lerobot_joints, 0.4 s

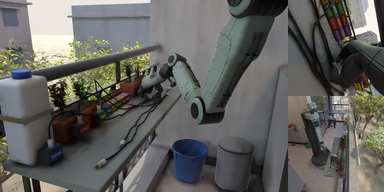R joints 32 22 96 29 -80 -75, 668 -252 8, 32 -34 -88, 77 64 4, 9, tips 22 36 128, 24 77 130, 8 52 90, -13 48 80. Torso joints 536. Base. Camera -155 613 371, 68 -68 -28, -70 -71 0
{"j1.pos": 31.6, "j2.pos": 21.9, "j3.pos": 96.2, "j4.pos": 28.6, "j5.pos": -80.4, "j6.pos": -75.1, "grip.pos": 8, "thumb_x.pos": 22.2, "thumb_y.pos": 36.2, "thumb_z.pos": 128.5, "index_x.pos": 23.8, "index_y.pos": 76.6, "index_z.pos": 130.5, "middle_x.pos": 8.2, "middle_y.pos": 52.4, "middle_z.pos": 89.9, "ring_x.pos": -13.4, "ring_y.pos": 48.0, "ring_z.pos": 79.7, "t1.pos": 536.4, "forward.pos": 0.0, "left.pos": 0.0, "turn_left.pos": 0.0}

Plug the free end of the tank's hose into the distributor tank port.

{"j1.pos": 28.7, "j2.pos": 23.2, "j3.pos": 94.3, "j4.pos": 26.8, "j5.pos": -78.7, "j6.pos": -73.1, "grip.pos": 8, "thumb_x.pos": 22.1, "thumb_y.pos": 36.3, "thumb_z.pos": 128.4, "index_x.pos": 23.3, "index_y.pos": 76.9, "index_z.pos": 130.5, "middle_x.pos": 8.1, "middle_y.pos": 52.7, "middle_z.pos": 89.7, "ring_x.pos": -13.4, "ring_y.pos": 48.1, "ring_z.pos": 80.1, "t1.pos": 536.4, "forward.pos": 0.0, "left.pos": 0.0, "turn_left.pos": 0.0}
